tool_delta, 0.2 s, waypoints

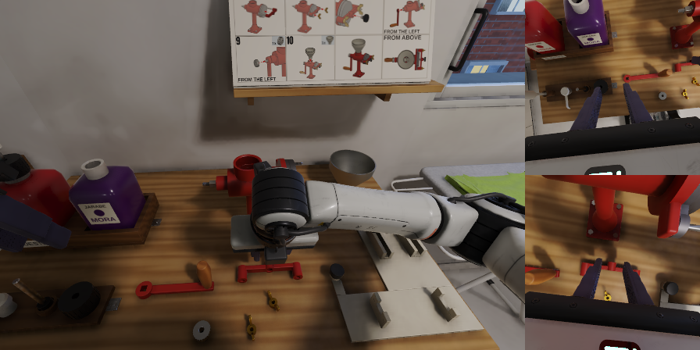R 15 426 279, -2 94 35, 100 -1 6, 42. L -295 249 185, -3 94 34, 100 0 10, 44. Base. Head -6 38. Camera 479, 0 61 79, 100 0 0

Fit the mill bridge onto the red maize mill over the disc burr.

R500500500501500500500 L500501500 B500500500 E500500
